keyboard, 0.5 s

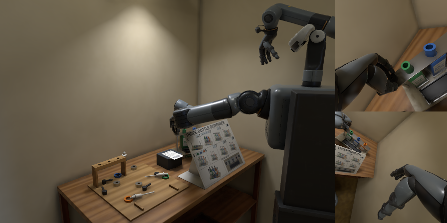R 540 12 1250, 36 92 -18, -11 23 97, 96, tips 17 -13 122, 29 106 123, 6 107 125, -18 107 121. L 59 485 1500, 0 100 -1, 33 0 -94, 26, tips 16 -25 123, 25 -68 124, 6 -66 124, -14 -42 57. Base. Camera 653, 0 23 97, 100 1 0

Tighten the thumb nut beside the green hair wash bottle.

L> r2 q57 z6 thumb 1 3 0 middle 0 -4 0 ring 0 1 5
